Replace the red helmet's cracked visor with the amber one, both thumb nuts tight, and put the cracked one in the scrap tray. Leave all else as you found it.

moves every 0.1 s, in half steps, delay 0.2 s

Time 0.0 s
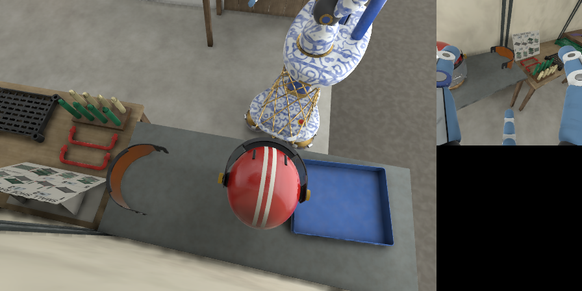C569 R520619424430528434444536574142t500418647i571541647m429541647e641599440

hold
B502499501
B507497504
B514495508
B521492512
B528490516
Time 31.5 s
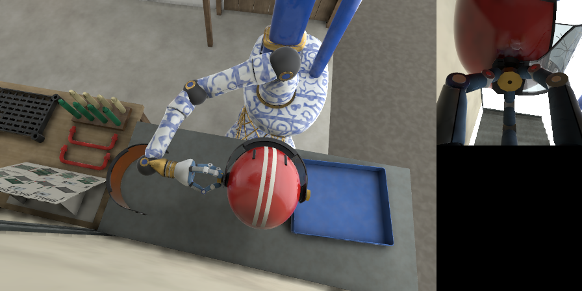C569 R492699300598500480519476595027t500479645i520510646m482511645e471697384

hold
hold
R500500500500500500500
hold
hold
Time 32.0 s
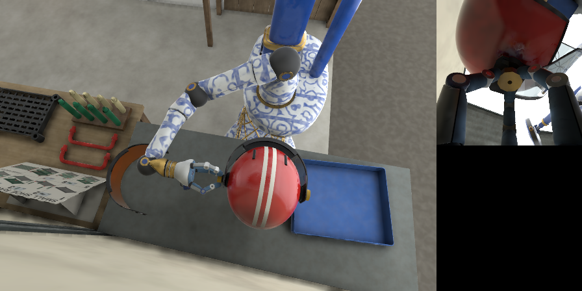C569 R492699300598500480520488597027t500479645i520510646m482511645e472699384

hold
R499500503504500498500t500522488i470483479m529486481
R497500504508498498500t500510496i486492493m513494494
R497500504513498498500t500499500i500501500m500500501
R499500503516500497500i500501500m499500500
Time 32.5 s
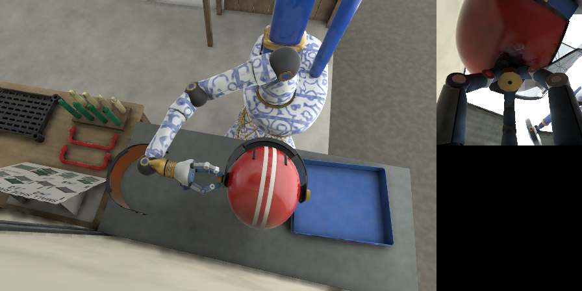C569 R492699300598500480520487597027t500478645i520510646m482511645e471698384

R499500503524500495500t500499500i501501500m499501500
R500500500539500492500t500499499i501501500m499501499
R500500500567500487500t500498499i503502499m497502499
R501498502593500481500t500498499i503502500m497502499
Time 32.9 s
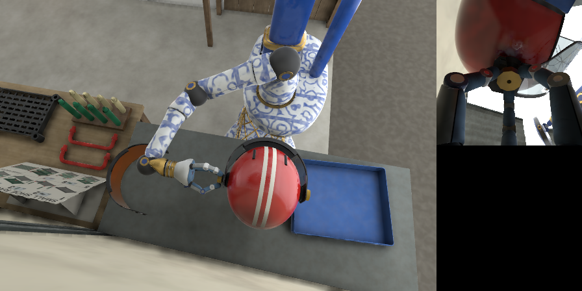C569 R492699301598500480519468593033t500475646i522511646m479512646e471696384

R500498500608498479500t500498500i502502500
R500500500611498477500i502502500m498501500e492460497
R502500499614500478500t500498501i501502500m498501501
R502500499612500479500t500498501m498501501
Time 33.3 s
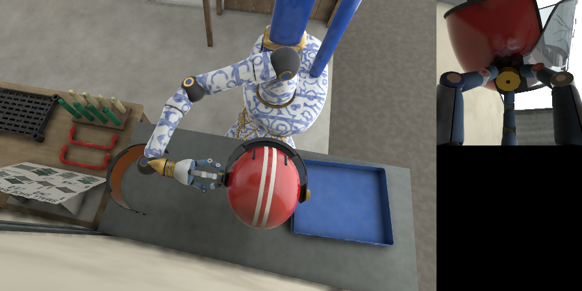C569 R492699301598500481511417555039t500473645i525513646m477514645e469688384

R500500500612500479500t500498501i501502501m498501501
R499500498611500477500t500498501m498501501e497460490
R500498500611498477500
R500500500611498477500
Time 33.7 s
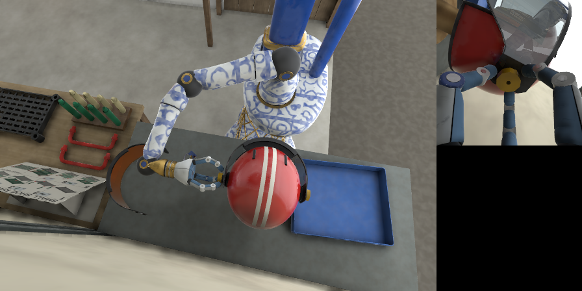C569 R492699301598501480496403477043t500471646i526515646m475515646e467678383

R500500500612498479500
R500500500612500479500
R502500499611500477500e503468483
R502500499611500477500
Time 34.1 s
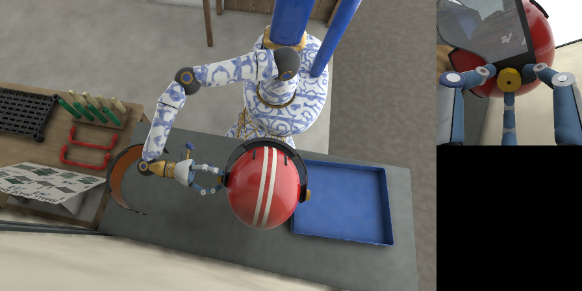C569 R492699301598500481484452414045t500470647i526515647m474515646e468669379

R500500500611498477500
R500500500611498477500
R500500500612498479500
R500500500610498480500e510474480
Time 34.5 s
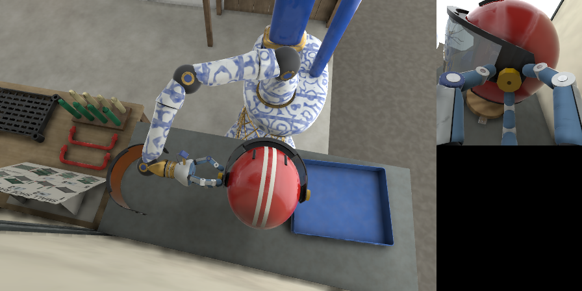C569 R492699301598499481482532407045t500470647i526515647m474515646e469663374

R500500500611500477500
R500500500611500477500
R502498499611498477500
R502500499604498481500
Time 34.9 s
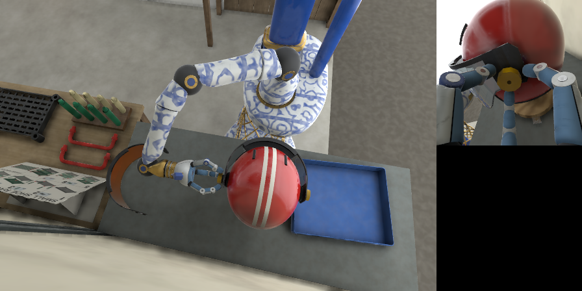C569 R492699301598499480495595470045t500470647i526515647m474515646e471657369

R500500500567500487500
hold
hold
hold
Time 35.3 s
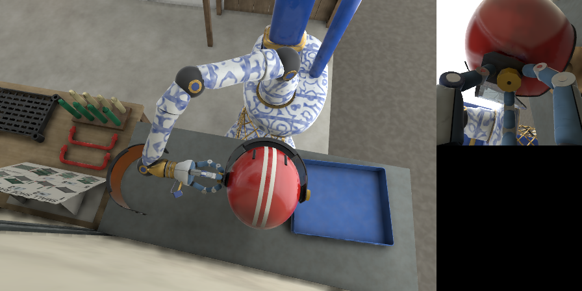C569 R492699301598500480504598519045t500470647i526515647m474515646e473654366

R500500500496500502500t500506500i495497500m504497500
R500500500494500501500t500511500i490494500m509495500
R500500500490500503500t500504498i495497498m505497498
R501500502486500503500t500513495i482490492m518490492
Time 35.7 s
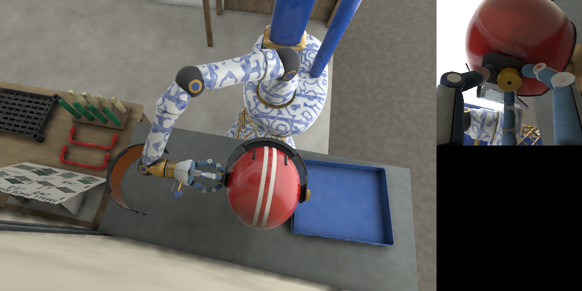C569 R492699301598500480504598517036t500475647i523513647m477513647e473654366

R500500500476500505500t500521490i474485484m527485484
R498500501463500507500t500522489i473484483m528485483
R498500501433500513500t500519491i476485485m526487485e489520519
R498500501405500520500t500521489i473483482m529486482
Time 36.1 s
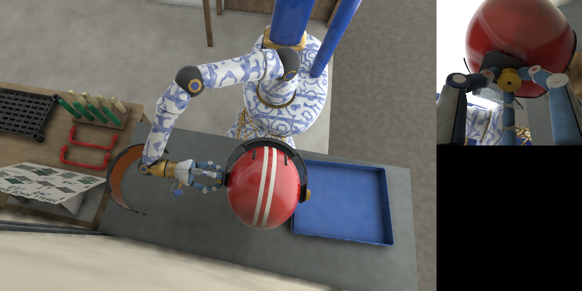C569 R492699301598500481500600500028t500479645i519512645m480510645e473655367

R498500501391502522500t500524487i470481479m532484479
R498498501389502523500t500527485i467480475m534483476
R498498501389502523500
R497498499388500521500
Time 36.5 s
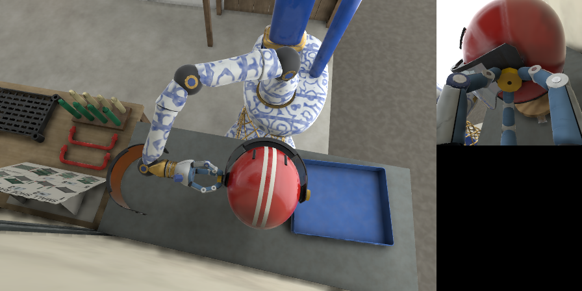C569 R492699301598500481487573433027t500479645i519511645m480510645e470659372

R497498499388500521500t500526485i467479475e491538522
R497498499388502521500
R498498501386502522500
R498498501386500522500
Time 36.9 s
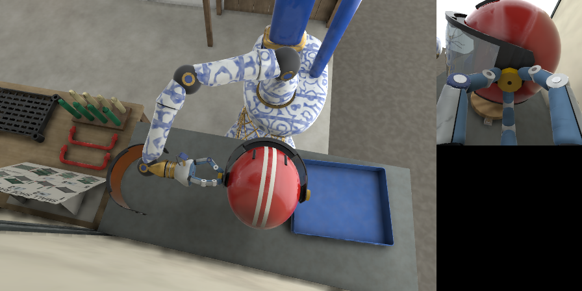C569 R492699301598500481481489402027t500479645i519512645m480510645e468666377

R498496501389500523500
R498496501388500521500
R498496501388500521500m535484476e499550516
R498496501388500521500
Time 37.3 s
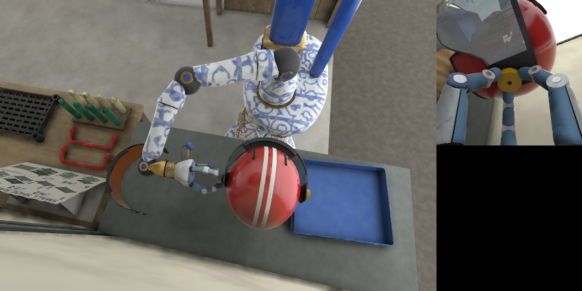C569 R492699301598501481490419443027t500479645i519511645m480509645e467674381

R499496503388502521500
R499496503388500521500
R499496503388500521500
R499496503388500521500
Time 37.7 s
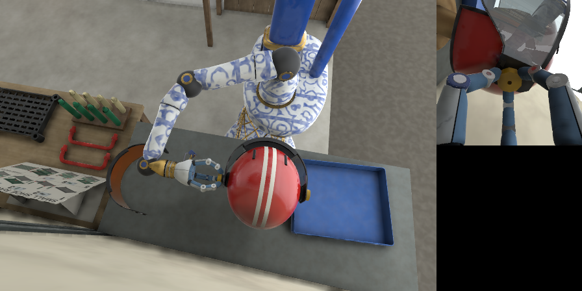C569 R492699300598501480503400509027t500479645i519511645m480510645e468683384

R497498504386500522500i467479475m534485477
R497498504386498522500
R497498504388498521500e515550495
R497498504396500519500
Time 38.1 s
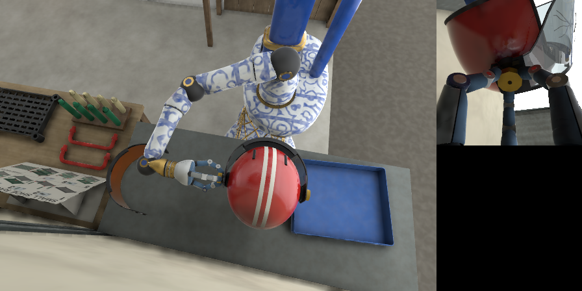C569 R492699300598501480517440579027t500479645i520510646m481510645e469692384

R498500505435500512500i465480474
R499500503473498504500
R499500503496498500500
hold
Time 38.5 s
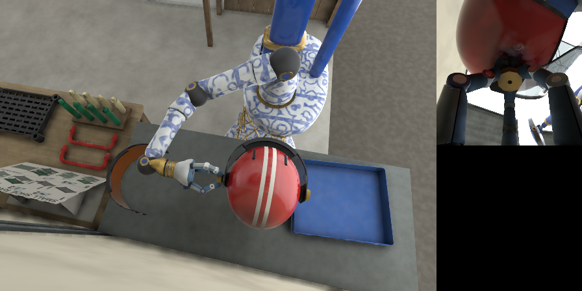C569 R492699300598500480520488597027t500479645i520510646m482511645e471698384

Rt500520489i472484482m526487484
R496500506t500507497i489494496m510495496
R495498507t500499500i500501500m499500500
R494498505i501501500m499501500
R489498505504500500500t500500499i501502499m499502499
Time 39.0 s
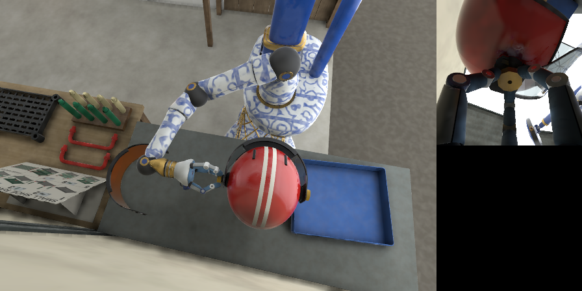C569 R492699301598500480520488597029t500477646i521510646m481511646e471698384

R469498509521506501500t500500499i501501499m499502499
R450492511539512503500t500497499i504503500m496503500
R445468498558518510500t500495500m495503501
R456442479570522515500t500495501i503503500m495502501
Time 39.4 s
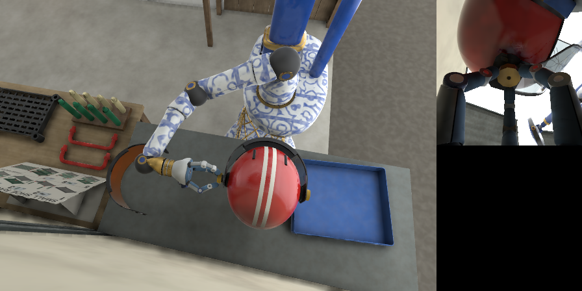C569 R485698302597504476524475594034t500475645i523512646m479513645e470694385

R483422460576524519500
R509412445579524520500m498501501
R524410439577528520500
R530414439573532522500i500501501
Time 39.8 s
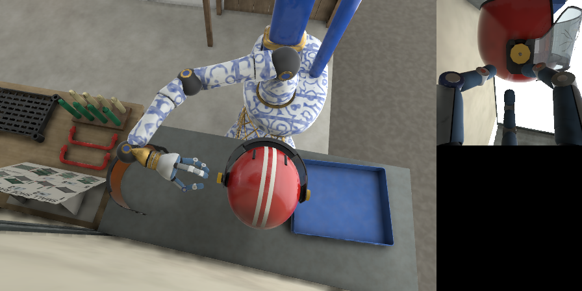C569 R480686296591527469541440569043t500470646i526514646m475515646e467670383

R538426446570536524500m499500500e532380460
R544438449568540525500e541390460
R551452455563544525500
R558462459561548526500
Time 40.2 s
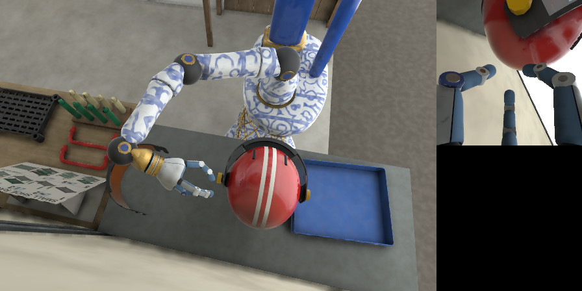C569 R486670284577557472563425519045t500470646i526515647m474515647e474644374

R563474465558550527500
R566480466552552530500
R567486469549556532500
R569486469545560534500
